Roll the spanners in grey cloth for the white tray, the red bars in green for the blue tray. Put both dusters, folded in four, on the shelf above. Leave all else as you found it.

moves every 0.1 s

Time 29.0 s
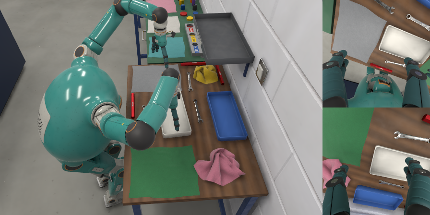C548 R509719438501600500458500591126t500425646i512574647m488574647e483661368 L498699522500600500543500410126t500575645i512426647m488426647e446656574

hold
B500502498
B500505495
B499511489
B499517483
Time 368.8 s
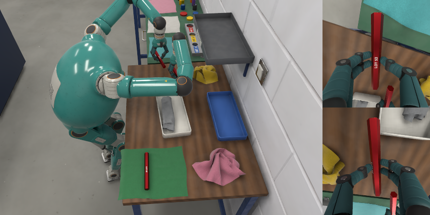C548 R522740536499600499405499470016t500483645i512516647m488516647e523697464 L496740579498600499594502533017t500517644i512483646m488483646e451668635

R496488486500496501500e497491486 L509487522500498500500
R497487487500497501500e498496489 L509488521
R497490489499497500500e499499491 L508491519501498500500
R498491492e498495493 L506491514e494496503
R498495495500499500500 L503494508
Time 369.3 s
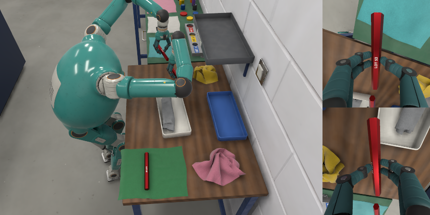C548 R520734530499600499406499465016t500483645i512516647m488516647e522694458 L500734588499600500593501536017t500517644i512483646m488483646e446668639

hold
hold
hold
hold
B499499499
B497496498
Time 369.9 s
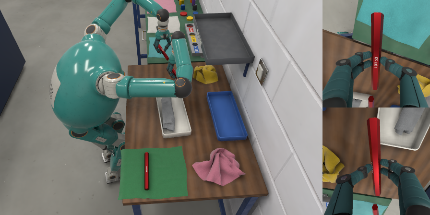C548 R520734529499600499407499465016t500483645i512516647m488516647e522694457 L500734588498600500593501536017t500517644i512483646m488483646e446668638

B495493498
B492490497
B490488496
B488485495
B487483494
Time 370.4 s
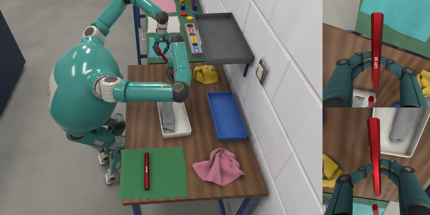C548 R518734522499600499406499466016t500483645i512516647m488516647e519694449 L499734581499600500594501535017t500517644i512483646m488483646e446668631

B485480493
B483478492
B481475492
B479473491
B477471490
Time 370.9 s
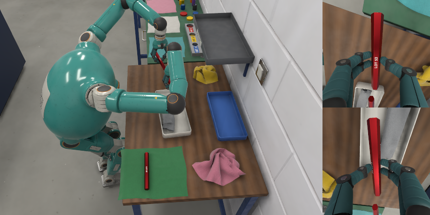C548 R514734502499600499405499469016t500483645i512516647m488516647e512694430 L496734562498600500595501532017t500517644i512483646m488483646e444668614

B476470490
B475468489
B473466489
B472465488
B471464488
